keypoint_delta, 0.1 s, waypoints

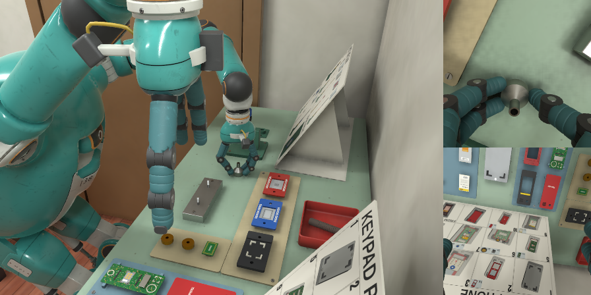R -45 195 308, 0 100 0, 9 0 100, 126, tips 0 -75 146, 12 74 147, -12 74 147. L 37 533 827, 1 100 1, -98 1 -18, 21, tips 0 19 146, 12 -19 147, -12 -20 147. Base. Camera 552, -1 49 87, 100 1 0

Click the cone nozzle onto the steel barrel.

R500500500 L500500501517499502481500495t500475487i500520491m500519493 B500500500
